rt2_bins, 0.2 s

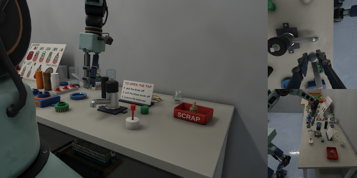R 455 377 138, -12 4 -99, -94 -33 10, 28. Camera 12 -234 299, 73 63 -25, 66 -76 1

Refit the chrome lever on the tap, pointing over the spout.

0 133 126 132 129 120 158 223
